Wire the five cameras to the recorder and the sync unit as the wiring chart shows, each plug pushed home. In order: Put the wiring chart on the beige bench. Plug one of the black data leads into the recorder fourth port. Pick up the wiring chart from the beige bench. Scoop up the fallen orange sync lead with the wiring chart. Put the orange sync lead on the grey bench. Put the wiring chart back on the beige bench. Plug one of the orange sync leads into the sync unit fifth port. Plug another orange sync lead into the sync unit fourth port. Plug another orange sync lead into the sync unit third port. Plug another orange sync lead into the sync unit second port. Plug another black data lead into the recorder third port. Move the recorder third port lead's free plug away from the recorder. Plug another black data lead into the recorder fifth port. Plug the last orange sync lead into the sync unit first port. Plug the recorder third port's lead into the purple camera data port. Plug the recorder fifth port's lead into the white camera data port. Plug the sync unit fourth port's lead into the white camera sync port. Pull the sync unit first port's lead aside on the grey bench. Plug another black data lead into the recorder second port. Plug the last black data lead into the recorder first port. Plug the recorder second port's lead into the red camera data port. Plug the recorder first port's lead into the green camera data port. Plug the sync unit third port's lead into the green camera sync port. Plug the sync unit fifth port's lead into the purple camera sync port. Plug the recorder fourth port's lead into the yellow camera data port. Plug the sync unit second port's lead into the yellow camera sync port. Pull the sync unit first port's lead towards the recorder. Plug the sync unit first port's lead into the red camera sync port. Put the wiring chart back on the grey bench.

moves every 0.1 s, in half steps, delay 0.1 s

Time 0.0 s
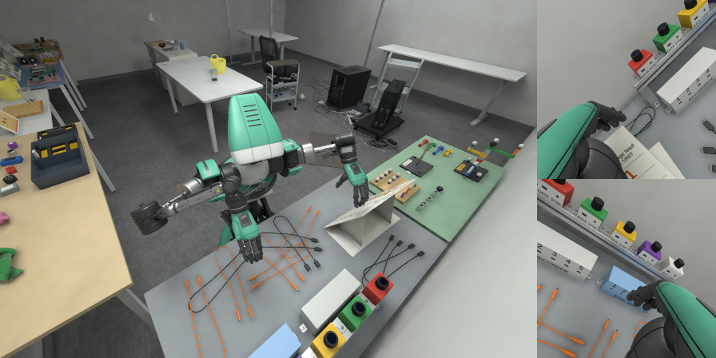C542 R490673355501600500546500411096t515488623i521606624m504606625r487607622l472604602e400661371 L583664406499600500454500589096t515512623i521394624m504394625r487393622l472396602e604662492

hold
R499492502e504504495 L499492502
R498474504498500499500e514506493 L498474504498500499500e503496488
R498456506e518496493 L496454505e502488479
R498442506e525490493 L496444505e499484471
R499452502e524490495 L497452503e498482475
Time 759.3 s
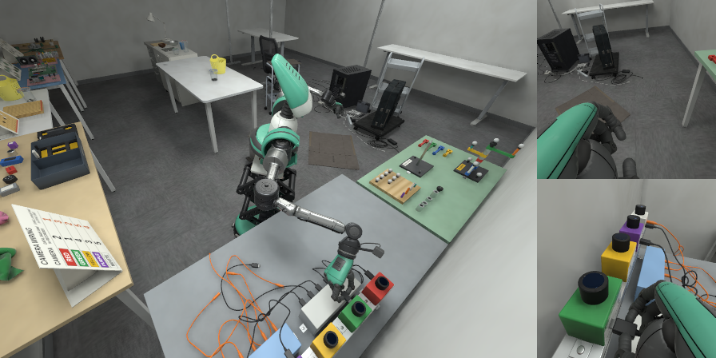C542 R567697320528586458417500445005t517532607i518561609m506545563r490543556l478542551e502658397 L639691626542587473445500416014t517473607i517432608m506457574r490460566l479461559e526637648

R512500488
R514500488
R516500486
R514502488
hold
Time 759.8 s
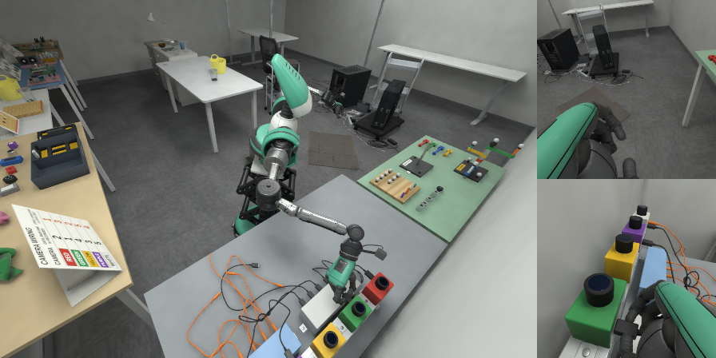C542 R569697318528586458417500445005t515533606i518561609m506545563r490543556l478542551e504658397 L639691626542587473445500416014t517473607i517432608m506457574r490460566l479461559e526637648

R511502490
hold
R513502490
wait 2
R511502492t503511494i503487493
R509502493t501500500i500499500
R508504497t500499500i500501500
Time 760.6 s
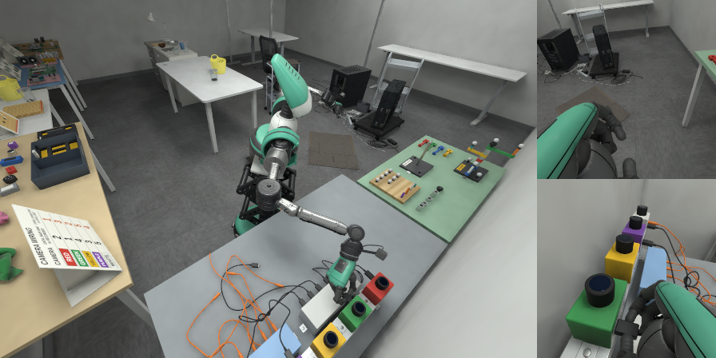C542 R569697318528586458416500445005t514533606i518561609m506545563r490543556l478542551e505658397 L639691626542587473445500416014t517473607i517432608m506457574r490460566l479461559e526637648

R504502501t500498500i499502500
R499500506t500497500
R495492509t500496500i500502499
R488484516t501495501i499505499m500499504r500500503l501498502
R483474523t502497500i499505498m500498507r500499504l500499503
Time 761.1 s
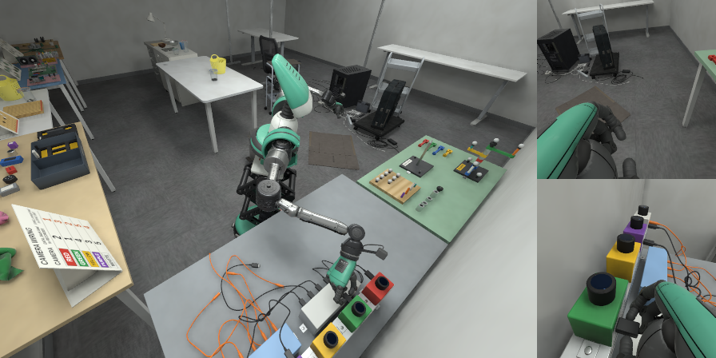C542 R569696319528586458417500444011t514529606i518565609m506545563r490543556l478542551e504658397 L639691625542587473445500416014t517473607i517432608m506457574r490460566l479461559e526637648

R471472536i499503499m500498508r500498507l501498506e461508510
R461474550t502500500i500500499m500500506l500499503
R447480568m500501504r499500504
R439482579m500501503r500500502l500500502
R433486586i500499500r500500502
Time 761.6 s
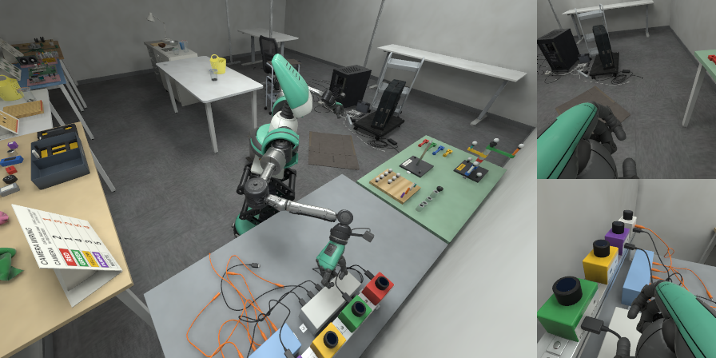C542 R560690331528586458417500444014t517527606i517568607m506543573r490541563l478540556e493659400 L639691625542587473445500416014t517473607i517432608m506457574r490460566l479461559e526637648

R432490589
R432496589r500499501l500500502e419476554
R432498587r500499501e424468559
R438498577
R449498566l501499501
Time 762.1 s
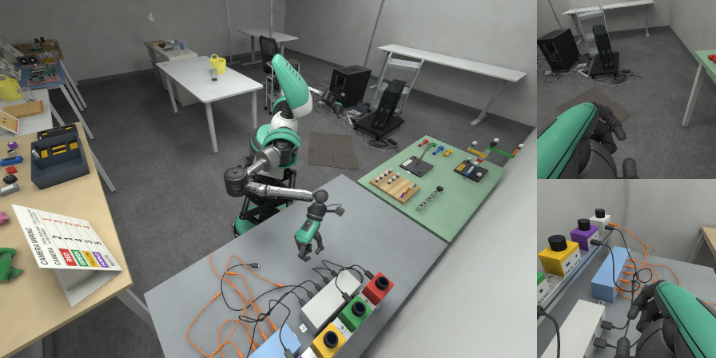C542 R543688352528586457417500444014t517527606i517568607m506544574r490540566l478540559e472656412 L639691625542587473445500416014t517473607i517432608m506457574r490460566l479461559e526637648

R469500539
R488500516
hold
hold
hold
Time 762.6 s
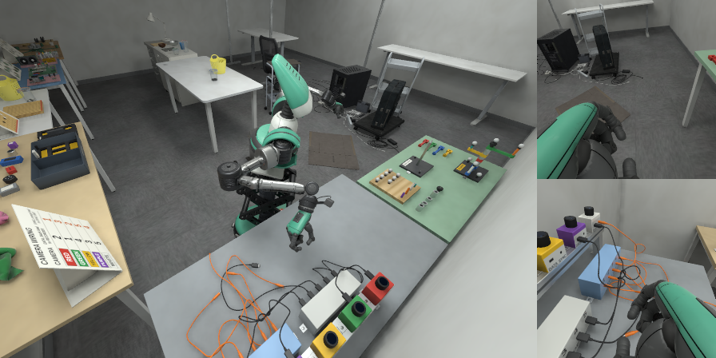C542 R538688359528586458417500444014t517527606i517568607m506544574r490540566l479539560e465655420 L639691625542587473445500416014t517473607i517432608m506457574r490460566l479461559e526637648

B501500497
B504501486
B509501471
B513501456
B517501444
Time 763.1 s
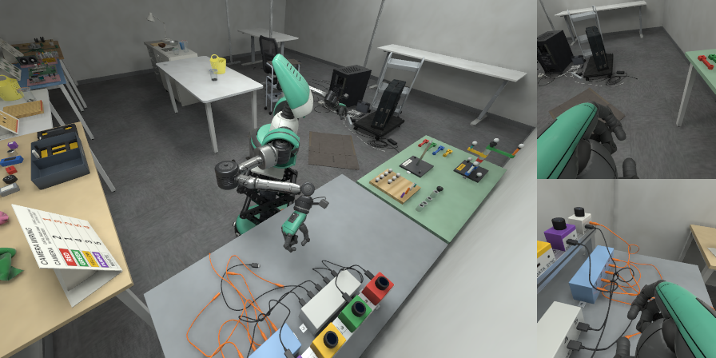C542 R531688358526586456414500449014t517527606i517568607m506544574r490540566l479539560e463655421 L646690619541586471441500419014t517473607i517432608m506457574r490460566l479461559e533637647

B520501433
B523501425
B524501421
B524502421
B523502425
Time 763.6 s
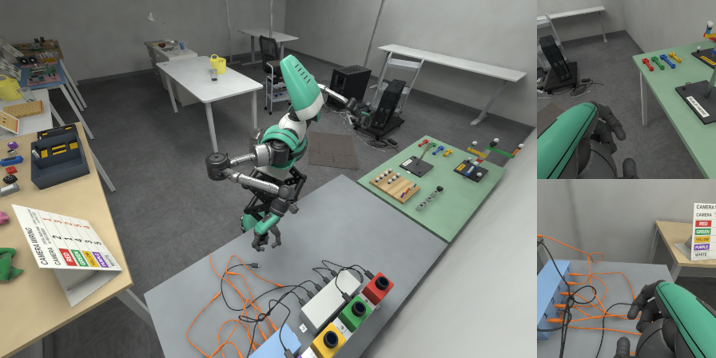C542 R501688357515586451404500471014t517527606i517568607m506544574r490540566l479539560e450655434 L676691582532587462423500436014t517473607i517432608m506457574r490460566l479461559e570637638

B520502432
B517501443
B513501456
B509501471
B504500486
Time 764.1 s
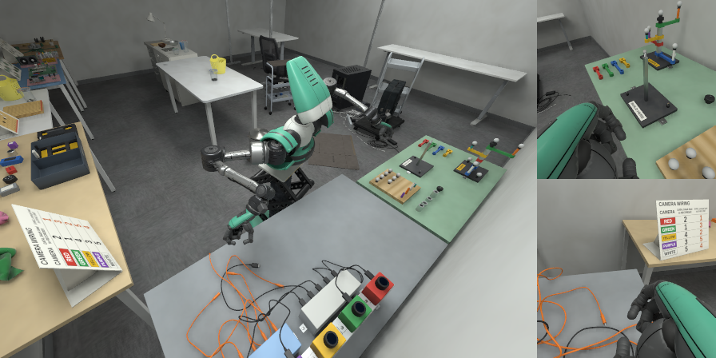C542 R476688362505586449400500491014t517527606i517568607m506544574r490540566l479539560e441655449 L693691547524587456412500453014t517473607i517432608m506457574r490460566l479461559e603637622

hold
hold
hold
hold
hold
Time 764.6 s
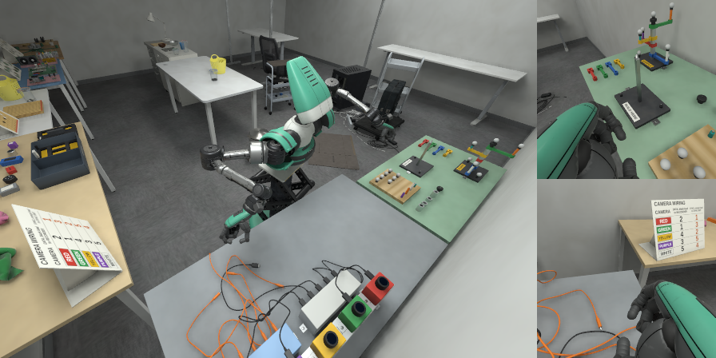C542 R474688363504586449400500492014t517527606i517568607m506544574r490540566l479539560e441655451 L693690545523587456411500454014t517473607i517432608m506457574r490460566l479461559e606637620

R524508492500482500500t500501500i500499500
R547518482500462500500t501504499i501496499m500500499r500501499l500500498
R562536475500448500500t500501500i500499500m500500501r500501500l500500499e498504507
R566550475500442500500t501505498i501496498m500500498r500501498l500501498e499508506
R568566473500440500500t500499500i500501501m500500501r500500501l500500501e498508504
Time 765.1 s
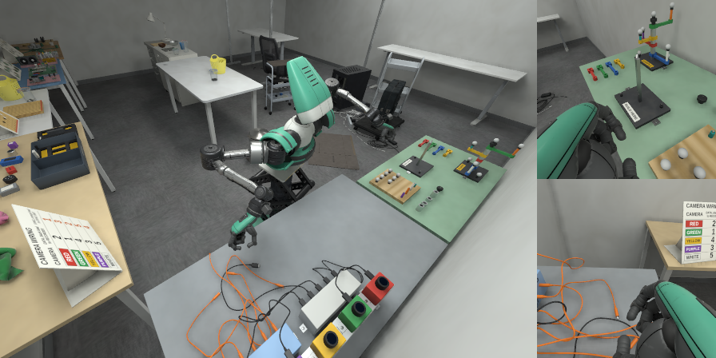C542 R484693359516586452405500467010t517529606i518565607m506543574r490541565l479539559e441655451 L693691545523587456411500454014t517473607i517432608m506457574r490460566l479461559e606637620

R568576473502440499500e501502494
R568588473502442499500e502502486
R566592475499442498500e506504478
R565596476499442498500e508506468
R559596478499442498500e512504460
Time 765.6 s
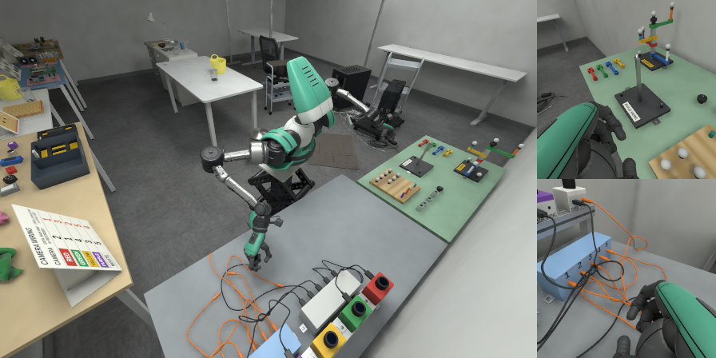C542 R501714353537587466433500426011t518528606i518566608m506544574r490540566l479539560e441656448 L693691545523587456411500454014t517473607i517432608m506457574r490460566l479461559e606637620

R551594478500444500500e513506457
R542588483500450500500
R535572486500466500500
R524556492500482500500
R514532495
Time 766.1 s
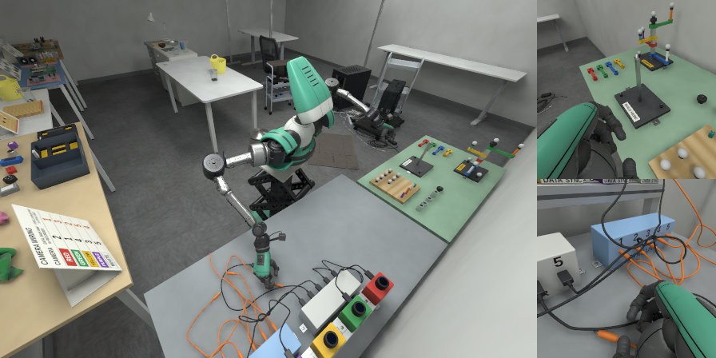C542 R513735349547587484466500406011t518528606i518566608m506544574r490540566l479539560e445657437 L693691545523587456411500454014t517473607i517432608m506457574r490460566l479461559e606637620

R504512499
hold
hold
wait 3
R497500500
hold
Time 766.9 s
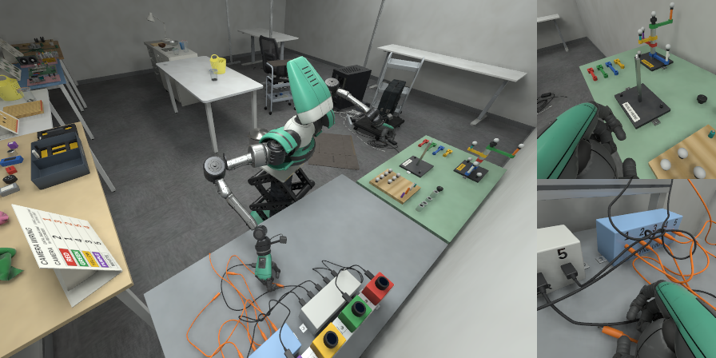C542 R514738348547587484468500405011t518528606i518566608m506544574r490540566l479539560e446659435 L693691545523587456411500454014t517473607i517432608m506457574r490460566l479461559e606637620

hold
hold
R500502500
R497506500
R496508501
R494510502499500498500
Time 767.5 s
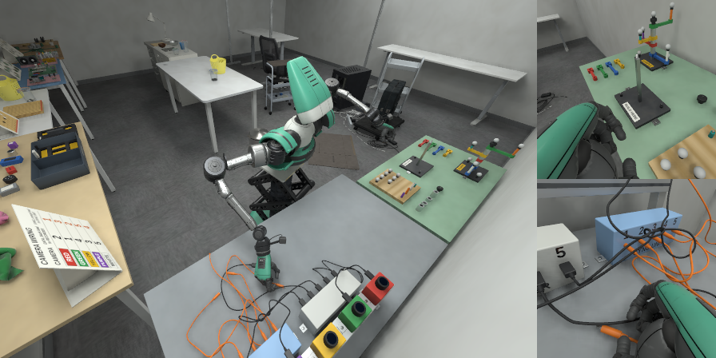C542 R513739348547587484468500405011t518528606i518566608m506544574r490540566l479539560e446659435 L693691545523587456411500454014t517473607i517432608m506457574r490460566l479461559e606637620

R494510502
R495512504
R497510502
R498512501
R497512500
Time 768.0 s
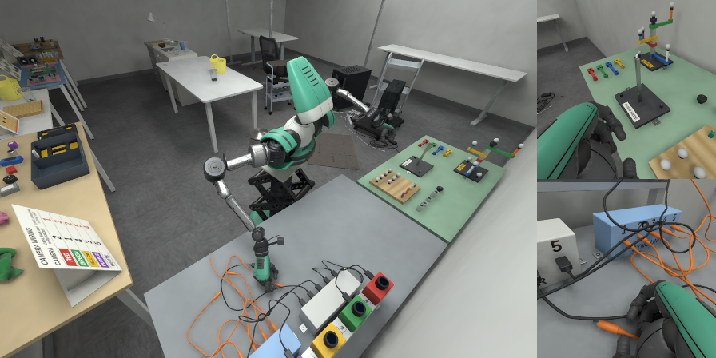C542 R512741349548586484468500405011t518528606i518566608m506544574r490540566l479539560e446660435 L693691545523587456411500454014t517473607i517432608m506457574r490460566l479461559e606637620

R499512498
R498512501
R501512502
R500510500
R500510500
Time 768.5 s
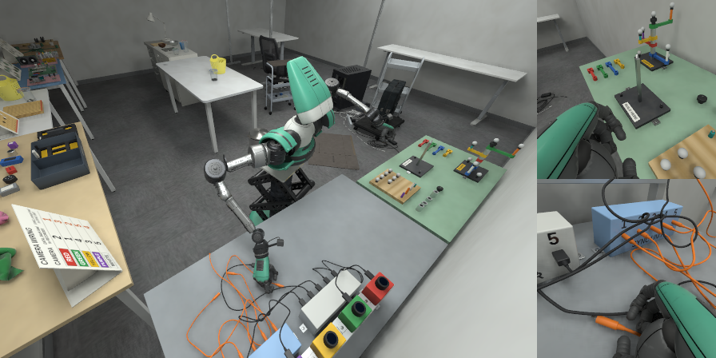C542 R512744349548586483468500405011t518528606i518566608m506544574r490540566l479539560e446661434 L693691545523587456411500454014t517473607i517432608m506457574r490460566l479461559e606637620

R500512500
R500500500i499500500
hold
R499500498
hold
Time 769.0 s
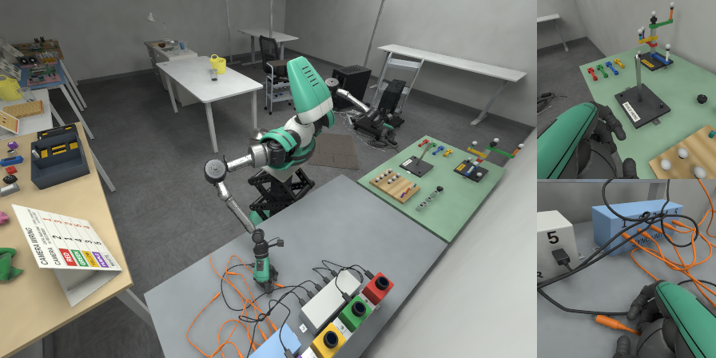C542 R512745349547586483468500405011t518528606i517566607m506544574r490540566l479539560e447662434 L693691545523587456411500454014t517473607i517432608m506457574r490460566l479461559e606637620

R498500501
hold
hold
R506500498
R512500496i500501501
R518498494
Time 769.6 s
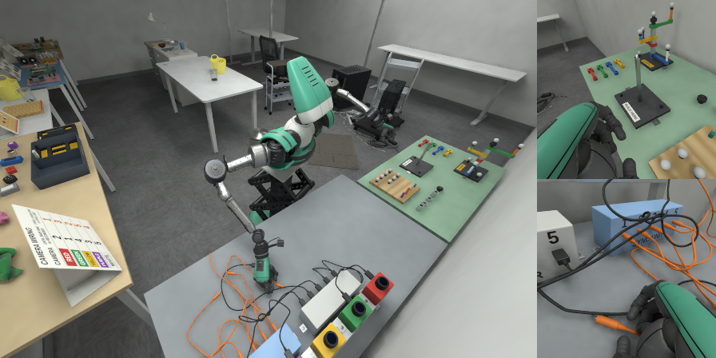C542 R512745348547586483468500405011t518528606i517566607m506544574r490540566l479539560e447662434 L693691545523587456411500454014t517473607i517432608m506457574r490460566l479461559e606637620

R518500494
R518498494500502500500
R517500492i499500500
R512498496
hold
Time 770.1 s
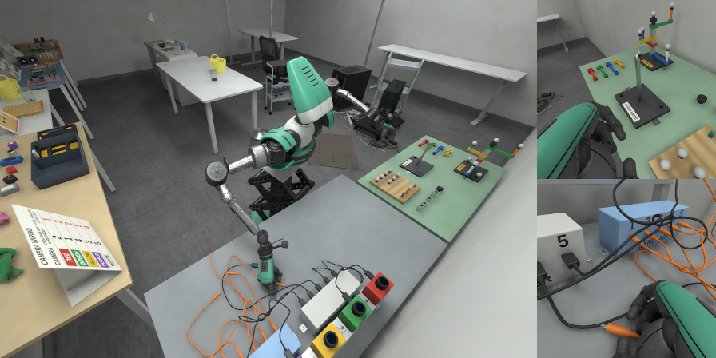C542 R517745347547586483467500406012t518528606i517567608m506544574r490540566l479539560e448662431 L693691545523587456411500454014t517473607i517432608m506457574r490460566l479461559e606637620

hold
R500500500i500499500
hold
hold
R502500499
hold
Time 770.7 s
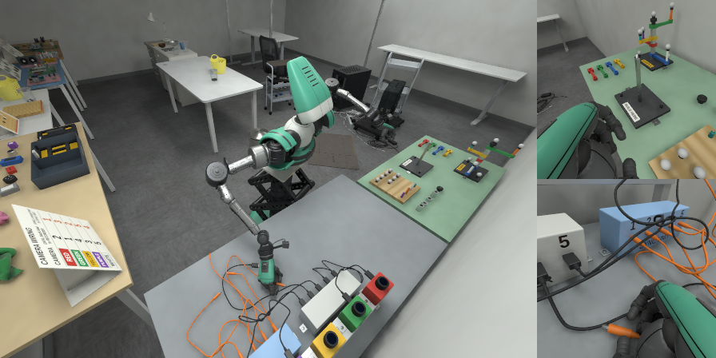C542 R517744347547586483467500406012t518528606i517566608m506544574r490540566l479539560e449662430 L693691545523587456411500454014t517473607i517432608m506457574r490460566l479461559e606637620

R503500500i500499499
hold
hold
hold
Rt500505500i501495500
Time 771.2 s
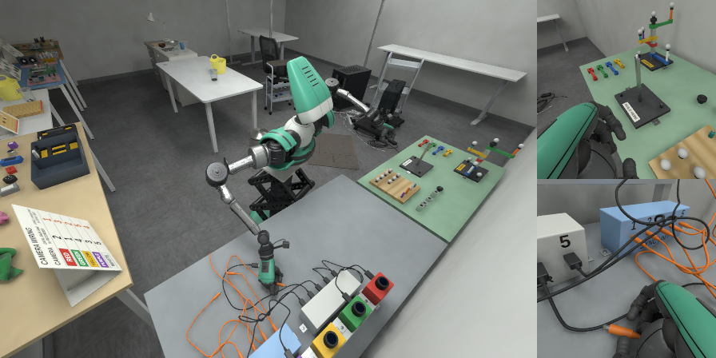C542 R517744347547586483467500406011t518528606i517566607m506544574r490540566l479539560e449662430 L693691545523587456411500454014t517473607i517432608m506457574r490460566l479461559e606637620

hold
hold
Ri500495500
Rt500501500
Rt500501500i500495500
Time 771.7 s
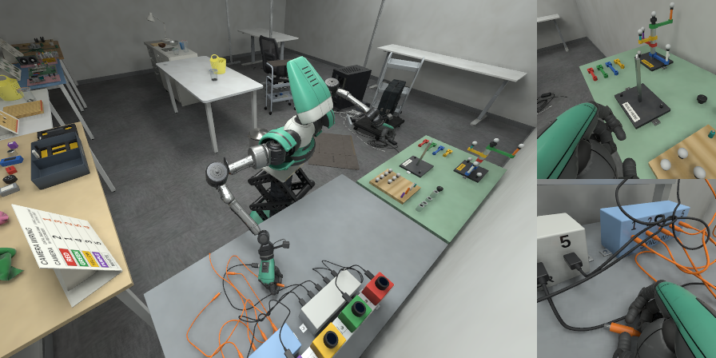C542 R517744347547586483467500406004t518533606i518560608m506544574r490540566l479539560e449662430 L693691545523587456411500454014t517473607i517432608m506457574r490460566l479461559e606637620

Rt500503500i501495500
Rt500503500i501495500
Rt500499500i500499500
R500502500t500503498i500497498m500500499r500500499l500500499
R500504500t501506497i501494496m500500497r500500497l501500497
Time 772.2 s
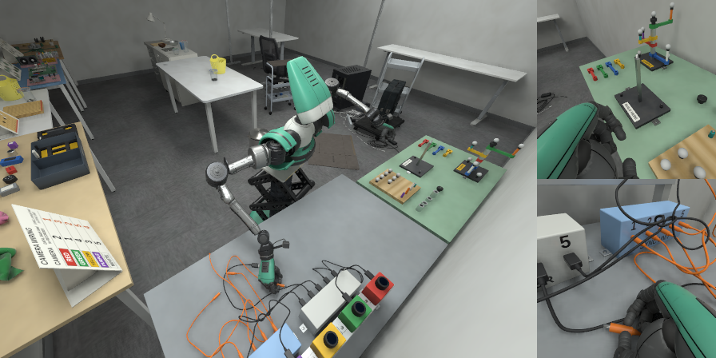C542 R517744347547586483467500406000t518534607i519556609m506544574r490540566l479539560e449662430 L693691545523587456411500454014t517473607i517432608m506457574r490460566l479461559e606637620

R500504500t501508497i502493496
R500504500m500500497r500500497
Rm500500497r500500497l501500497
Rm500500497
Rm500500497r500500497
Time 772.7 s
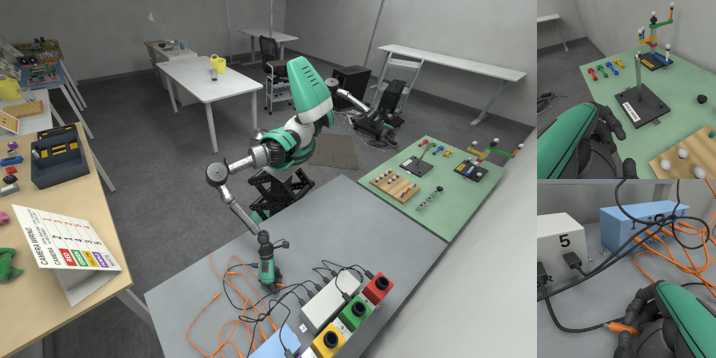C542 R517745347547586483467500406000t518535606i520555608m506544570r491540562l479539556e449662430 L693691545523587456411500454014t517473607i517432608m506457574r490460566l479461559e606637620

Rm500500497r499500497l500500498
hold
Rm500500497r500501497l500501498
R500504500
Rm500500497r500501498l500501499
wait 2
R496498501t500509496i500492496m500501499r500501499l500501499
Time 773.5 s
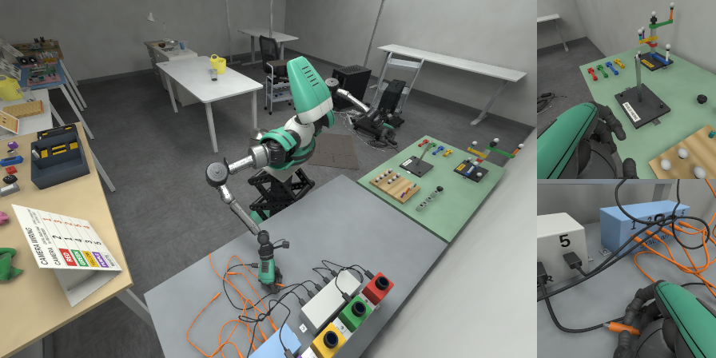C542 R517745347547586483467500406000t518535606i520555608m506544563r490541557l479540552e449662430 L693691545523587456411500454014t517473607i517432608m506457574r490460566l479461559e606637620

R492494503t500510495i500490495
R488488504r500502499
R484480505t501508496i502492496l500501500
R482470506t500505497i501495497r499501499
R484460505
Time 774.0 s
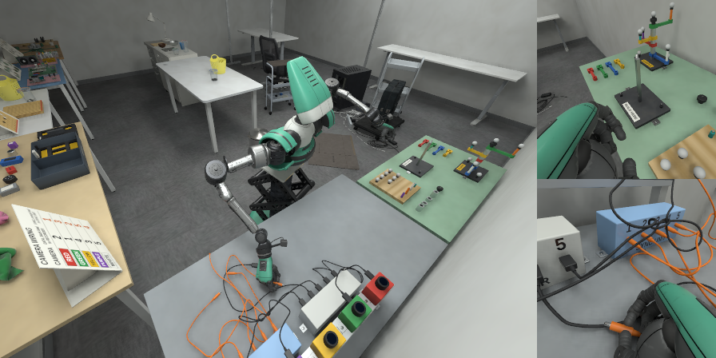C542 R515742348547586483467500406000t518535606i519555608m506545563r490543556l478542551e448661432 L693691545523587456411500454014t517473607i517432608m506457574r490460566l479461559e606637620

R486456505t500505498
R491458502
R496472501
hold
hold
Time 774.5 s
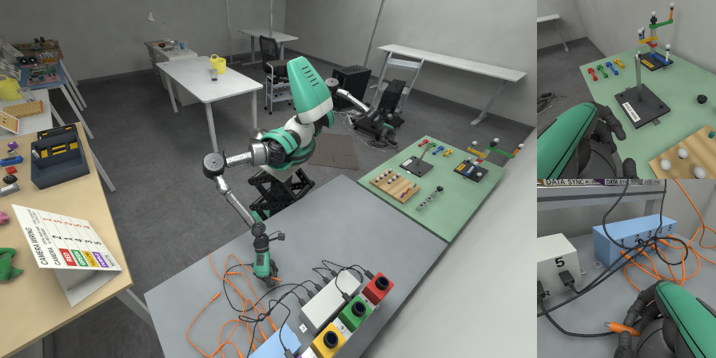C542 R512733349547587483467500406000t518535607i519555608m506545563r490543556l478542551e445656437 L693691545523587456411500454014t517473607i517432608m506457574r490460566l479461559e606637620

hold
R497478502503504500500t500506497i501494497
R493452508504510499500e493482518
R494428512507516500500t500507496i501493496e491480524
R501416514508520501500t500507497i501494497e491482524
R515410513510522500500t501508496i502493496e499484508
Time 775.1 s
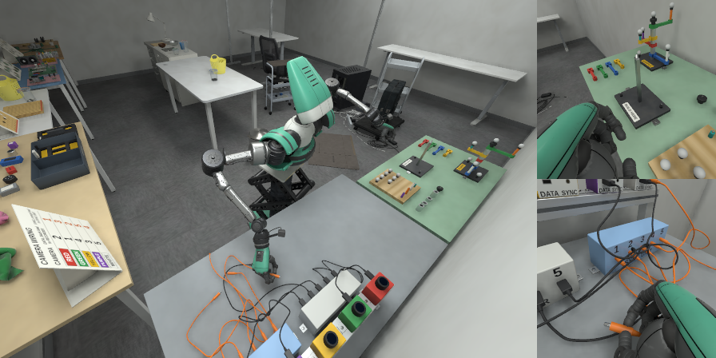C542 R511725350547587482461502408000t517535607i519555608m506545563r490543556l478542551e444653440 L693690545523587456411500454014t517473607i517432608m506457574r490460566l479461559e606637620

R529410511512524499500t501509496i502491495e504492492
R544414502513526500500t501510495i502490494e513500465
R556422495513528500500t501511494i502489493
R567436482513532497500t501513493i502488492
R572448470515534496500
